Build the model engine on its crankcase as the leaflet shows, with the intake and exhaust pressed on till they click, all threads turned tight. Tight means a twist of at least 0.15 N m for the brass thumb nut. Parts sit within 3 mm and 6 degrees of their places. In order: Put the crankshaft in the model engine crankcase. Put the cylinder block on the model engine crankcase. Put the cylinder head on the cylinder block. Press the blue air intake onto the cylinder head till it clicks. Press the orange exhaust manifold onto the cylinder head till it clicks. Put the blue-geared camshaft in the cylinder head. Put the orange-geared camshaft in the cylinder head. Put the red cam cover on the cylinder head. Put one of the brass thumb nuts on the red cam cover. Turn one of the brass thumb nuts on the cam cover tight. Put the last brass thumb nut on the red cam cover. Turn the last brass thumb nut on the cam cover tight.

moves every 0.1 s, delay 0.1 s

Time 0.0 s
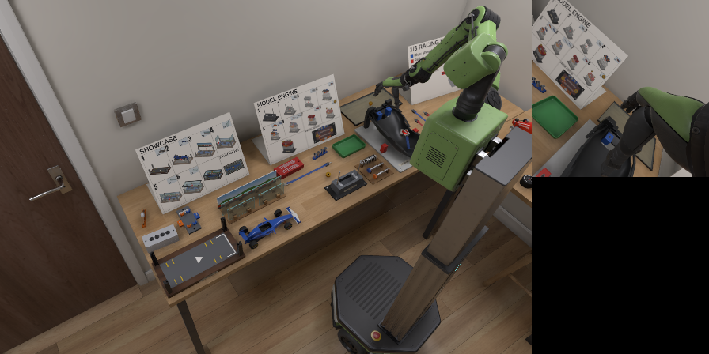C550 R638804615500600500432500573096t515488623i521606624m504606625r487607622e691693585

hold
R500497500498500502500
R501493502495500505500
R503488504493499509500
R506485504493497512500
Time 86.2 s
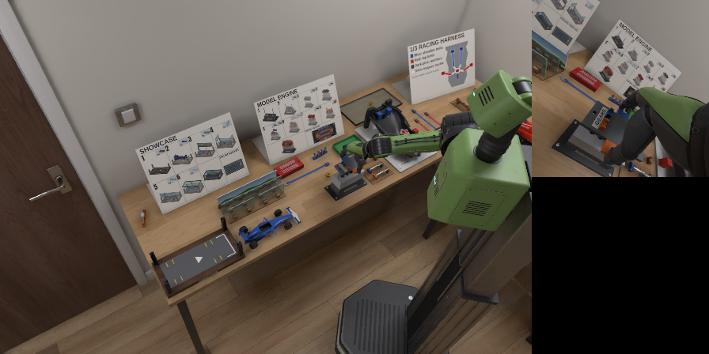C550 R591822535500600504447496585086t515499624i524600625m506600625r490543556e679772522

R500502500500500500500
R500502500
R500502500
R499501500
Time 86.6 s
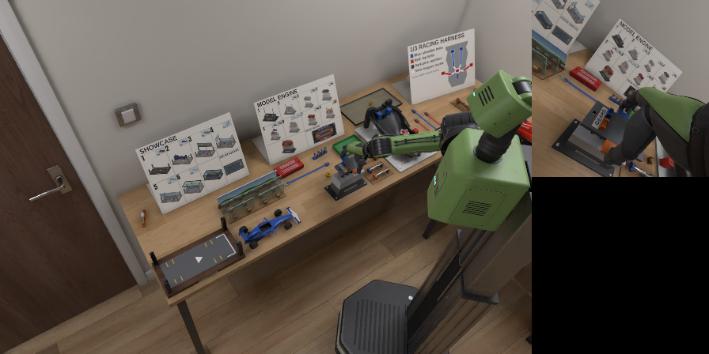C550 R591822536500600504447496585086t515499624i524600625m506600625r490543556e679772522

R499500499500500500500
R499500498
R500500498
R502500499500500500500
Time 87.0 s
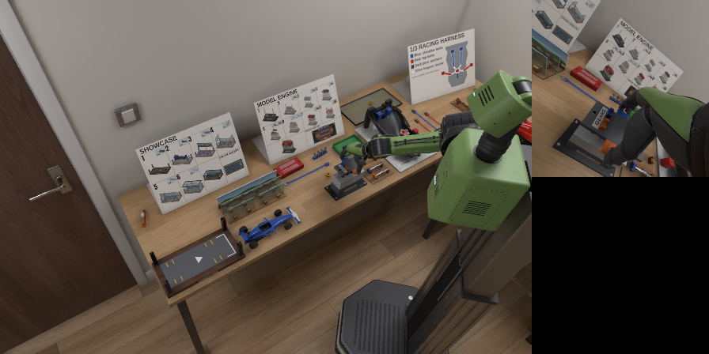C550 R591823535500600504447497585086t515499624i524600625m506600625r490543556e679772521

R502500501
hold
R499500501
R498501500
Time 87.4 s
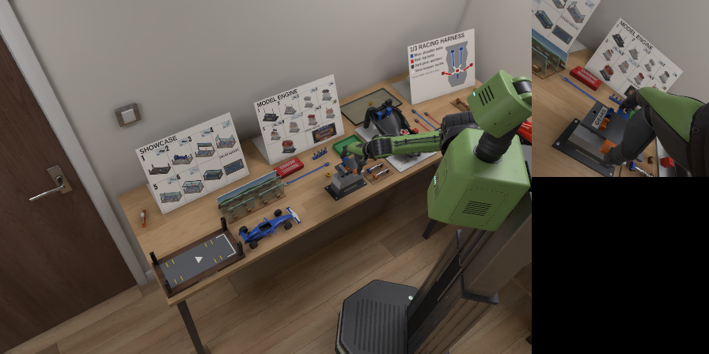C550 R591823536500600504447497585086t515499624i524600625m506600625r490543556e679772521

R498501499
R500501498
R501500499
R501500500
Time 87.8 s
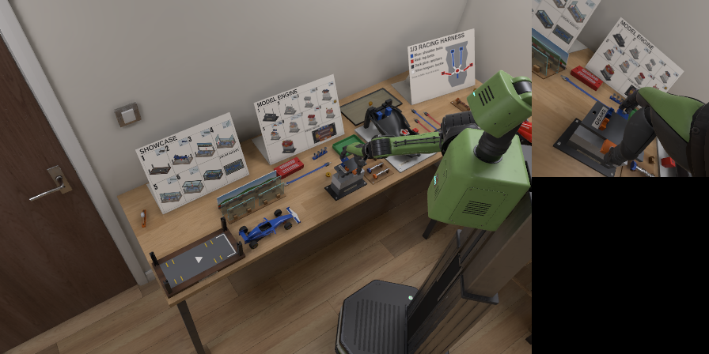C550 R591823535500600503447497585086t515499624i524600625m506600625r490543556e679772521

R501501500500500500500
R500501500
R499501500
R499501500
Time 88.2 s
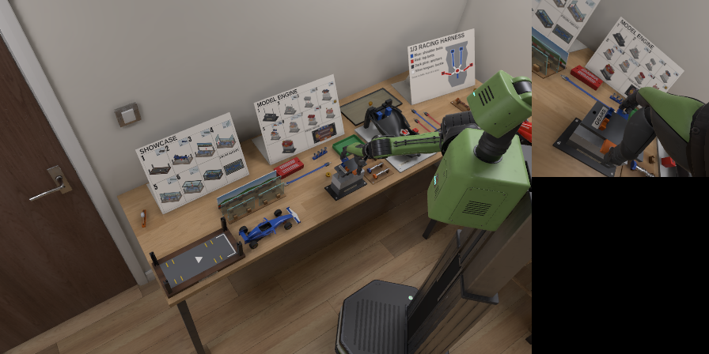C550 R591824535500600503447497585086t515499624i524600625m506600625r490543556e679772521

hold
R500500500
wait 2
R500502500
R500509500e500509500
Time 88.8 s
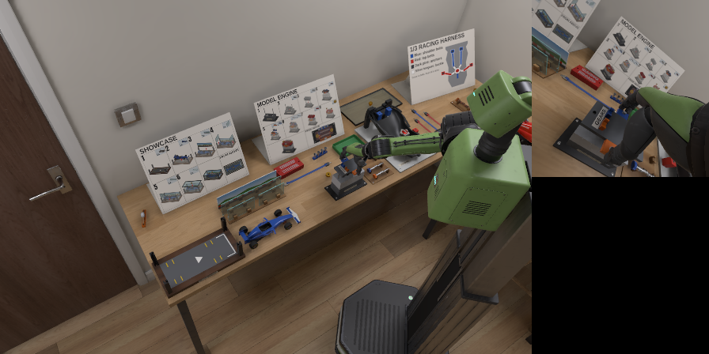C550 R591824535500600503447497585086t515499624i524600625m506600625r490543556e679773521

R500516500e500518501
R500520499e500522501
R500518500e500519500
R500513500e500513500
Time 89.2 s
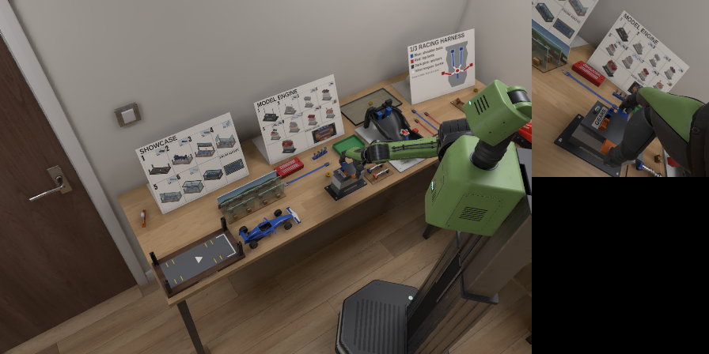C550 R591832535500600503447497585086t515499624i524600625m506600625r490543556e679779521

hold
hold
hold
hold
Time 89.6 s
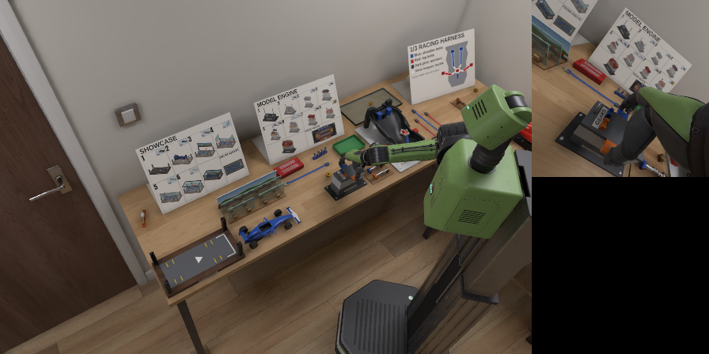C550 R591834535500600503447497585086t515499624i524600625m506600625r490543556e679782521

Rt502533498i499482502m499483500
Rt501514501i500493502m500493501
Rt500499500i500501500m500501500
Rt500498500i500502500m500502500
Rt500497500i500502500m500503500
Rt500497500i500503499m500504500
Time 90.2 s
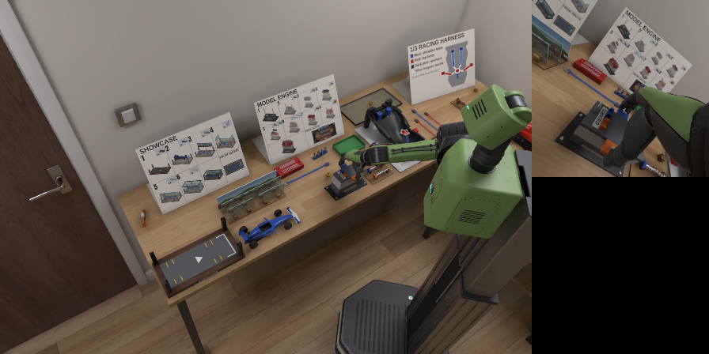C550 R591834535500600503447497585090t515497624i524602625m506602625r490543556e679782521

Rt500491499i500503499m500504500r500499504
Rr500498506
Rr500497507
Rr500499505
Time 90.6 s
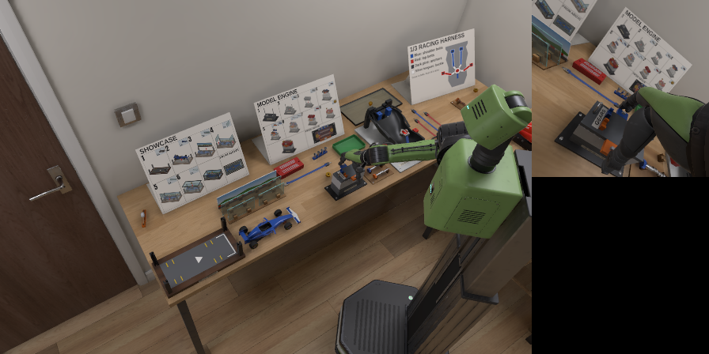C550 R591834535500600503447497585096t515489623i524603625m506606625r490542559e679782521

Rt501500500r500500504
hold
Rr500500502
hold
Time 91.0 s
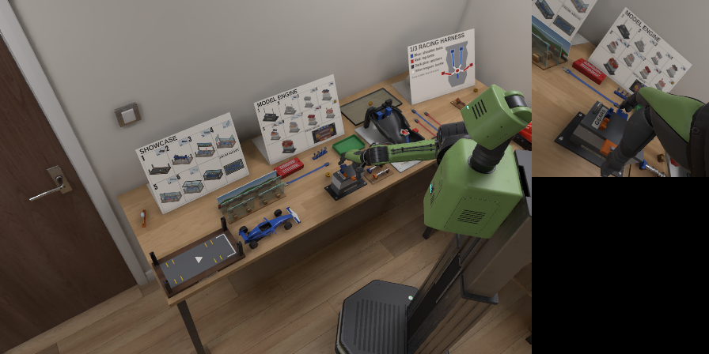C550 R591834536500600503447497585096t515487623i524604625m506606625r490540565e679782521

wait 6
R499486499502500498500
R499471499505501496500
R498459499507501493500
R497452501508500491500
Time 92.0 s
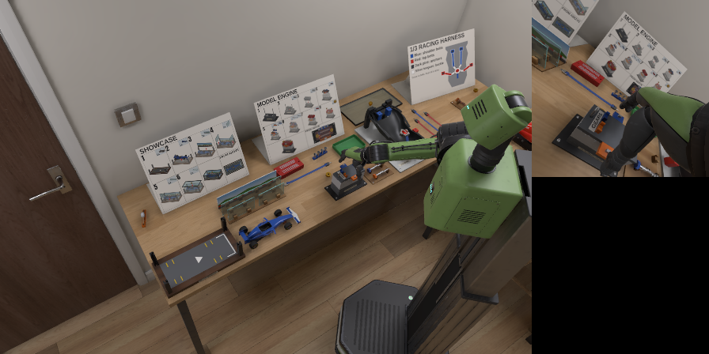C550 R591828535503600507448496585096t516487623i524604625m506606625r490540566e677782522

R498458511511496488500
R501472523513490486500
R503493535514483484500
R505511544514478484500
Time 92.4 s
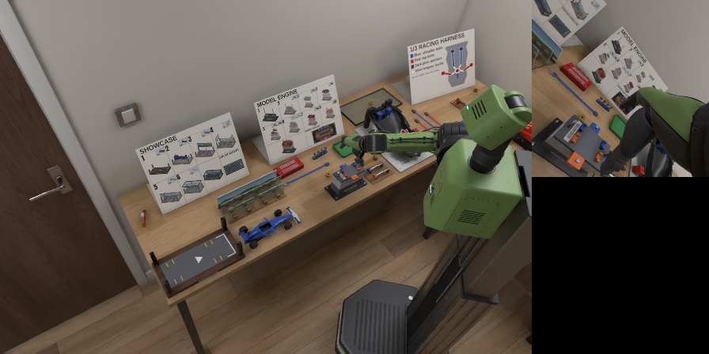C550 R591811541518596523441491580096t516487623i524604625m506606625r490540566e669780528

R507520546513476484500
R508521545512475484500
R509520543510474485500
R510519540509474485500
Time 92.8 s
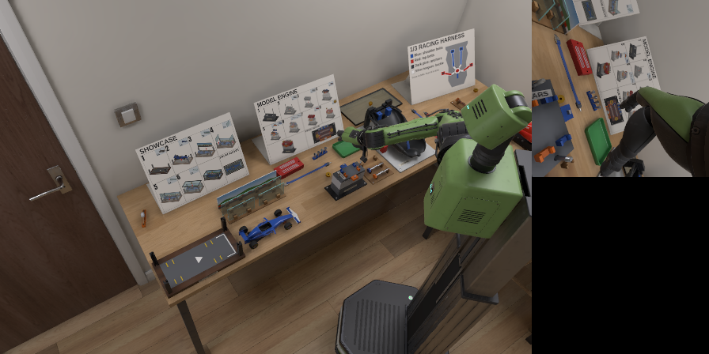C550 R594817561527583549415496553096t516487623i524604625m506606625r490540566e674765538

R510517538508474484500
R510514536507474484500
R509511532505474485500
R508509526504477486500
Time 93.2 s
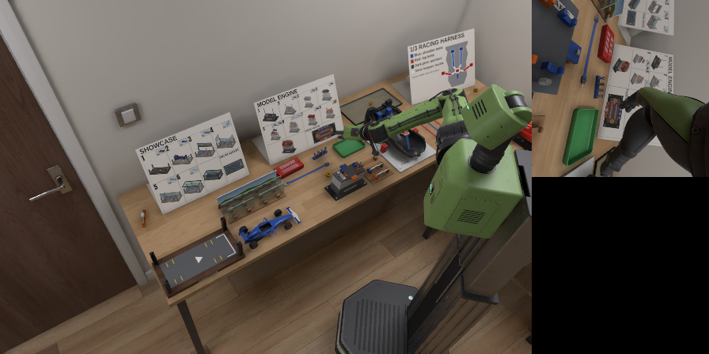C550 R598824579522569569402514517096t516487623i524604625m506606625r490540566e675748547

R505505515502486491500
hold
R500500500500500500500
hold
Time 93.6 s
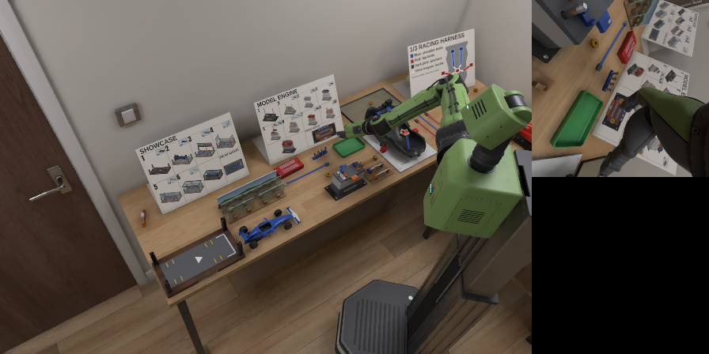C550 R600826587514564576404527496096t516487623i524604625m506606625r490540566e671738551

hold
B501500501
B506500511
B515500527
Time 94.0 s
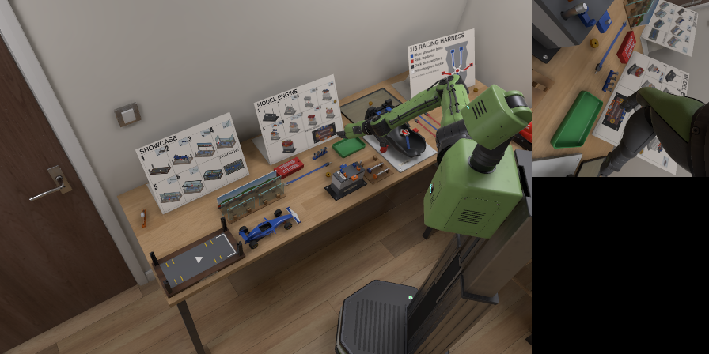C550 R600826587514564576404527496096t516487623i524604625m506606625r490540566e671739550

R496500499 B525501540
B533501545
B535501547
B532500545
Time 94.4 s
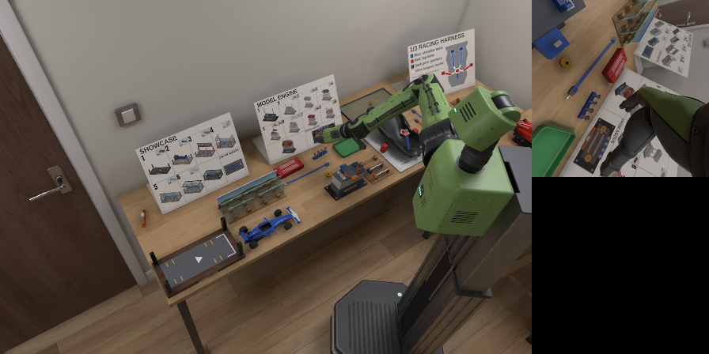C550 R568826579504564577405526483096t516487623i524604625m506606625r490540566e644740553

R502499499500499500500 B525500536
B516499521
R503499500
R504499501
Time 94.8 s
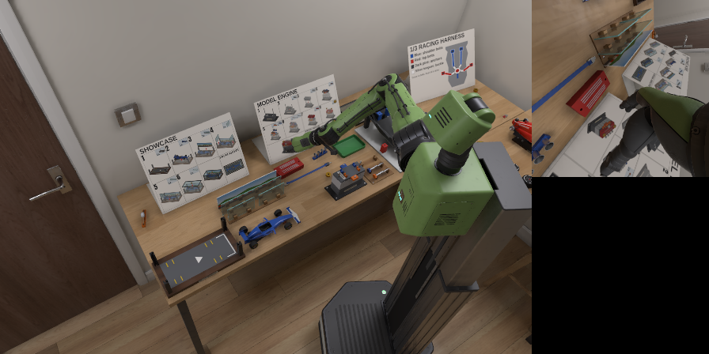C550 R538826568494564577408527471096t516487623i524604625m506606625r490540566e617739552

hold
hold
R498500499500501500500
hold
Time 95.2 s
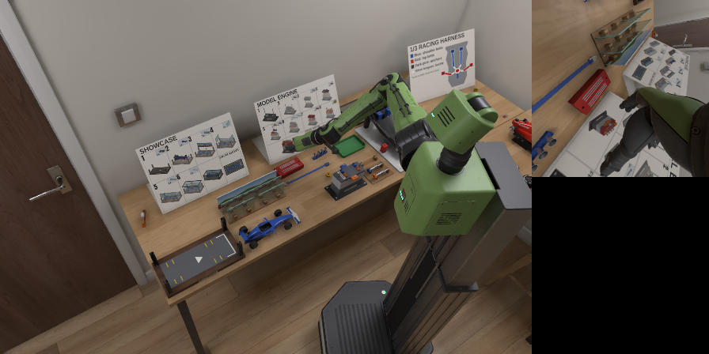C550 R541826569495564577408527471096t516487623i524604625m506606625r490540566e618739552

R500500500500500500500
hold
hold
hold
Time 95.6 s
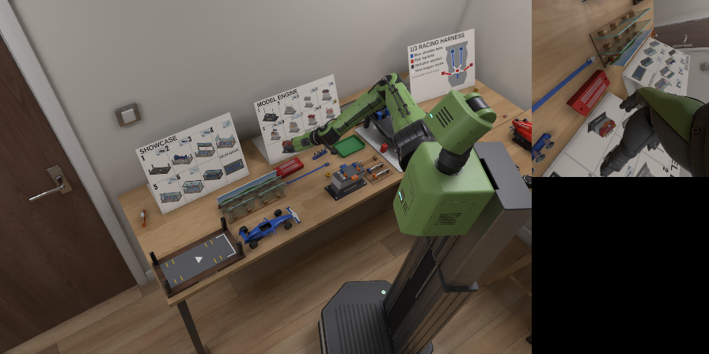C550 R540826569495564577408527471096t516487623i524604625m506606625r490540566e618739552

B500500500
Ri498502499m499490500
Ri495502499m499466493
Ri493502499m499445471
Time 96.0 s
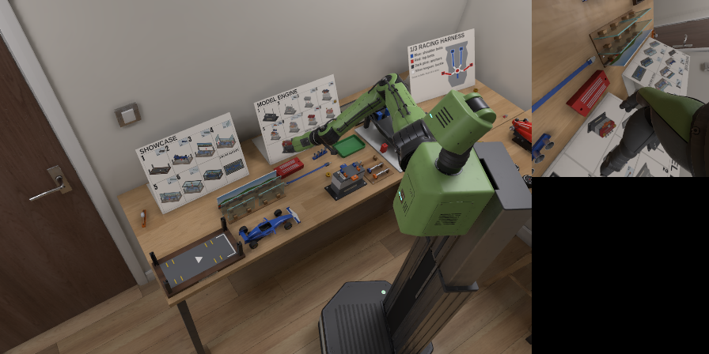C550 R539826569495564577408527471096t516487623i523604625m506604625r490540566e618739552

Ri494502499m500451457
Rm501473461
Rm501492477
Rm501498491
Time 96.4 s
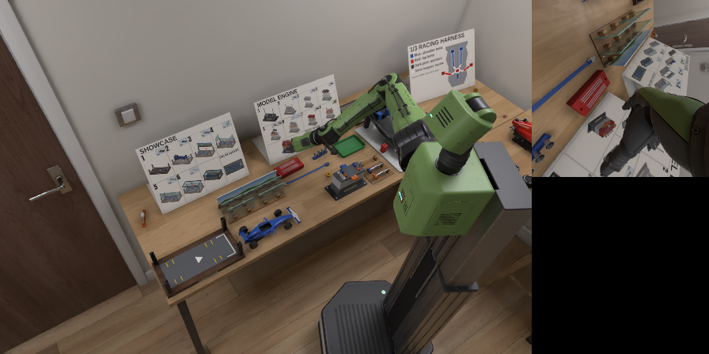C550 R540826569495564577408527471073t515487623i516605624m505545585r490540566e618739552

Rm500500496
Rt500502501i500498501m500500498
R502507503497498500500
R505518508492495500500i500499500
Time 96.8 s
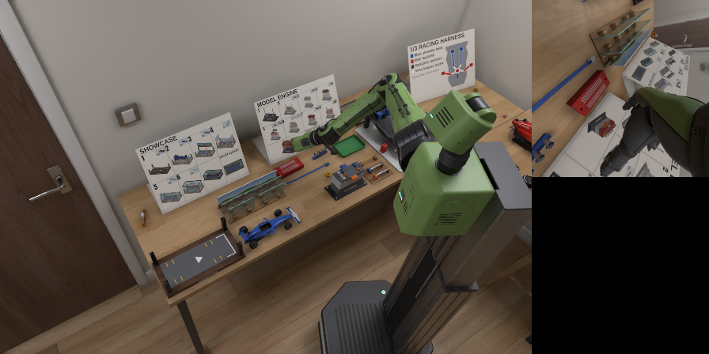C550 R540826569495564577408527471072t516488623i516605624m506544575r490540566e618739552

R509524512488493500500
R513524514487492500500
R517521513486492500500
R521518512486493500500
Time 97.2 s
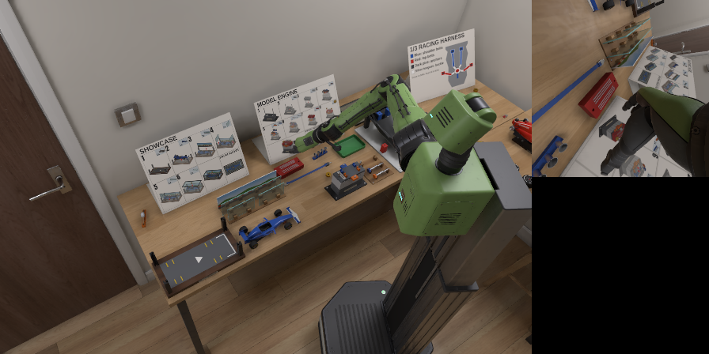C550 R543836573488575565411521459069t515489624i516604624m506544575r490540566e620740552

R524514511486493500500
R527511509486493500500
R530507508486493501500
R532503508486494500500
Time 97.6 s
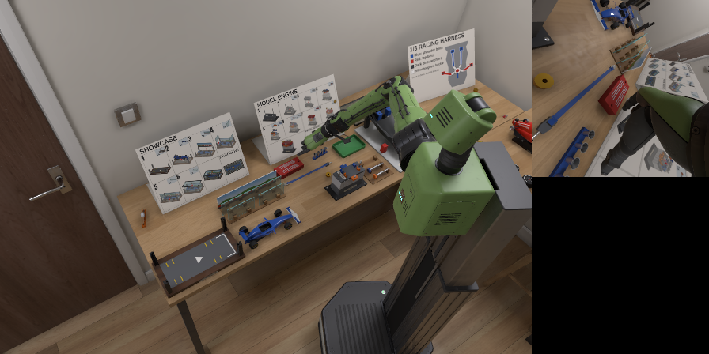C550 R553843577482587547417511446070t515489624i516604624m506544575r490540566e623741551

R531500506487495500500
R527497503489495500500
R518497501493497500500
hold
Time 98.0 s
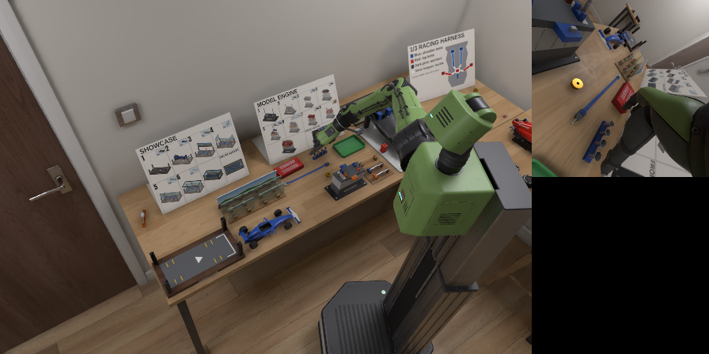C550 R566844579478594528421500438070t515489624i516604624m506544575r490540566e626743550

hold
hold
hold
hold
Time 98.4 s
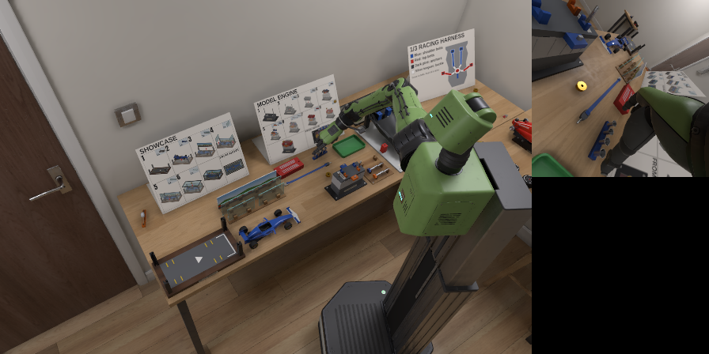C550 R568843579478594525422498438070t515489624i516604624m506544575r490540566e626743550

hold
R499506503505500504500
R498514505510500507500
R499520505512501509500
R498524504513502509500
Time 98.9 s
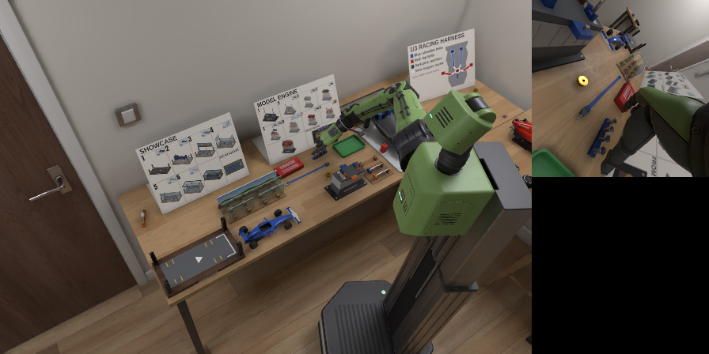C550 R567846581473591532422499437070t515489624i516604624m506544575r490540566e629747549

R498523501512502508500
R498519499509501506500
R499514498506501504500
R500510498504501502500
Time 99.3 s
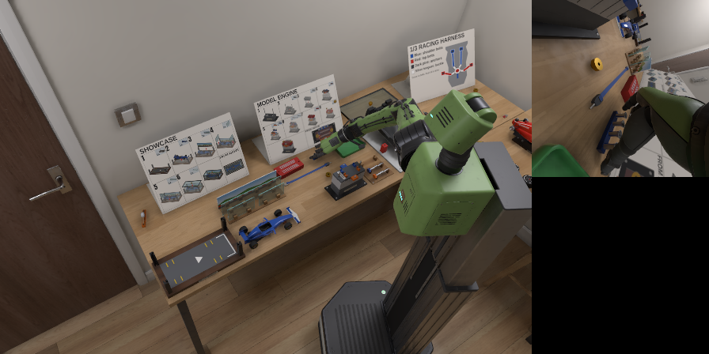C550 R566855582464581547421500439070t515489624i516604624m506544575r490540566e634761542

R501506499
hold
hold
Rt499503501i499492502
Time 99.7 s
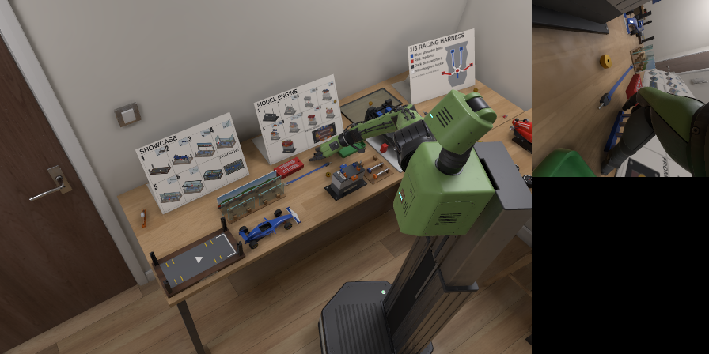C550 R566858582463578550420500440070t515489624i516604624m506544575r490540566e634764540

Rt499504501i499490501
Rt500504501
Rt500505500i500496500
Rt500504500i500495500
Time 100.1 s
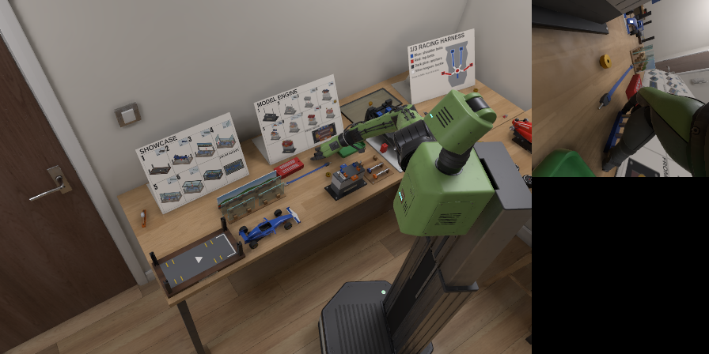C550 R566858582463578550420500440060t515494625i515594625m506544575r490540566e634764540

Rt500504500i500494500
Rt500504500
Rt500507501i500495501m500500499
Rt500519502i501484501m500500497r500500497
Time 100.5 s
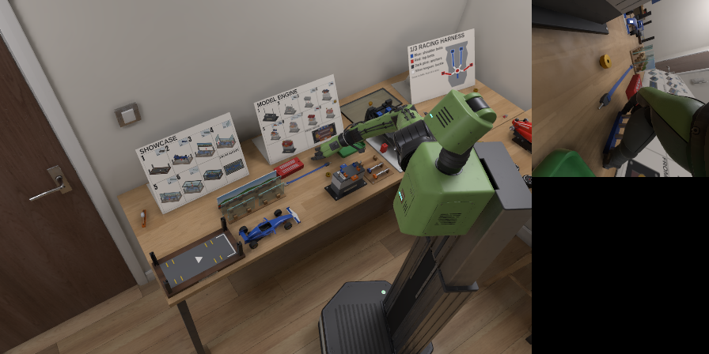C550 R566858582463578550420500440057t515496624i515591625m506544575r490540566e634764540

Rt501530501i502472499
Rt501531500i502469498m500500497r500500497
Rm500500497r500500497
Rm500500497
Rm500500497r500500497
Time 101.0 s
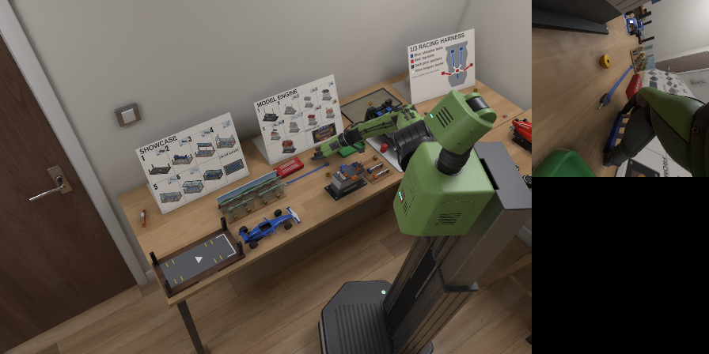C550 R566858582463578550420500440054t515498625i514591626m506544570r490540562e634764540

Rm500500497r500500497
hold
Rm500500497r500501497
hold
Rm500500497
Rm500501498r500501499
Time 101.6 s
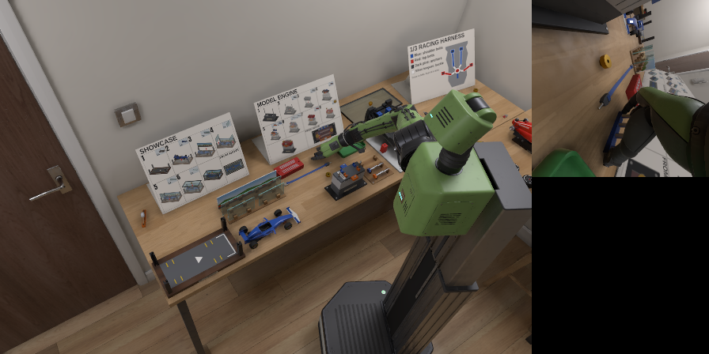C550 R566858582463578550420500440054t515498625i514591626m506544565r490541557e634764540

hold
hold
R501494502498499499500
R500488503496499498500
R496482500494499496500
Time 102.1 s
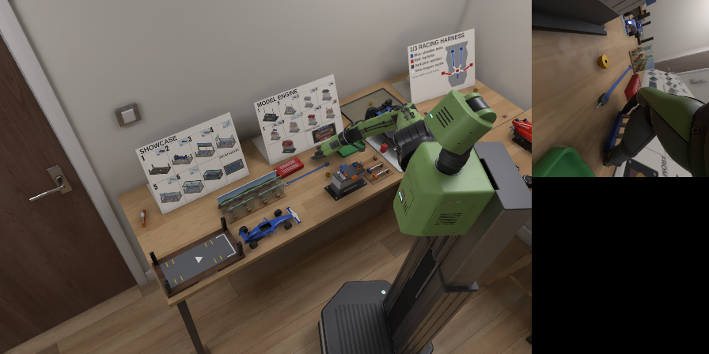C550 R566856582463579548421500439055t515498625i514591626m506545563r490542556e634763540

R490480494493498495500
R475482480495496497500
R463485466497496501500
R457487458499496503500
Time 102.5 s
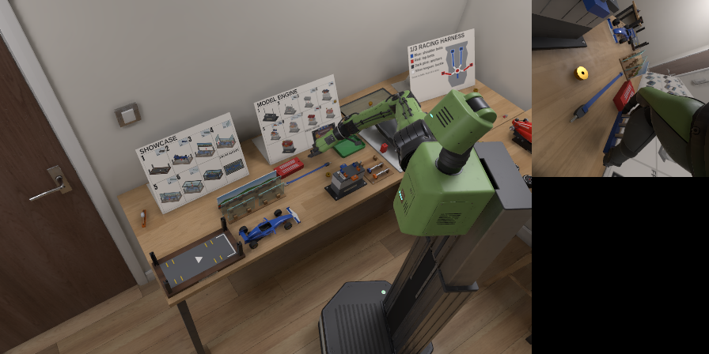C550 R559849576465585540423499436055t515498625i514591626m506545563r490542556e631753546

R458486456500495504500
R460484456501495505500
R462481456502496506500
R464478454502496506500
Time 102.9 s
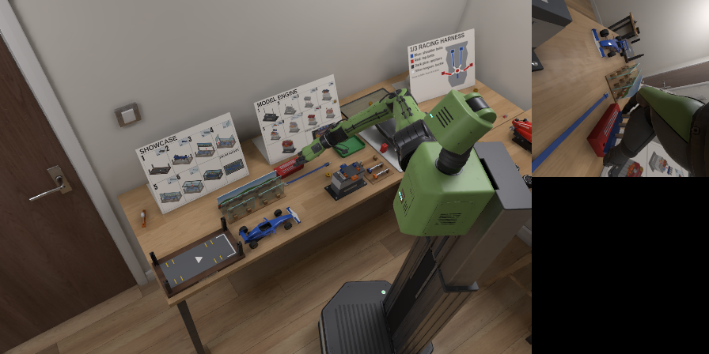C550 R542843560458582538427495432055t515498625i514591626m506545563r490542556e628752547

R467475453502496506500t500531499i503470497r500501500
R470472454503496506500
R473469455503496507500
R477467456502496507500
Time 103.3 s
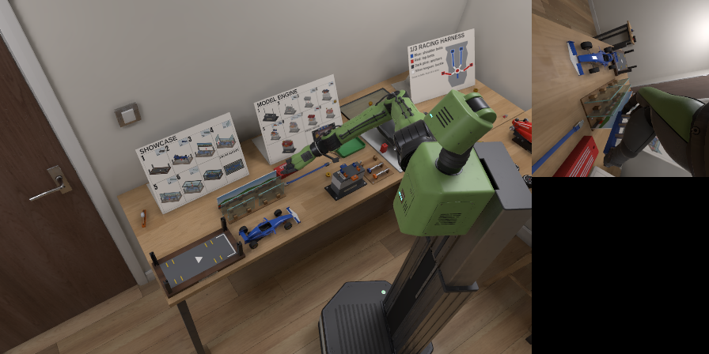C550 R526831537448576539432491427055t514498625i515590626m506545563r490543556e626753547

R483469460502496506500
R491481476
R497493492
hold
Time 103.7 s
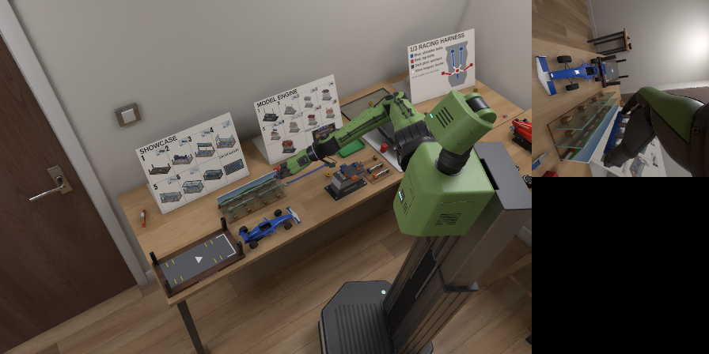C550 R520820524442571539436489424055t514498625i516590626m506545563r490543556e624755546

hold
hold
Rt502531500
B498500495
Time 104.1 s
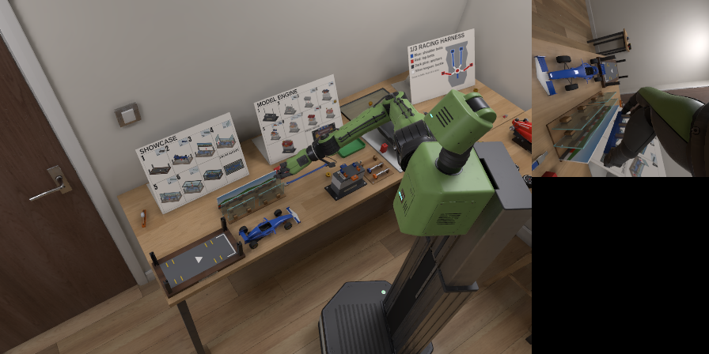C550 R520820524441571538436488424055t514498625i516590626m506545563r490543556e624755546

B491500482
B481501464
R503499501 B473501449
R505499501 B468502441
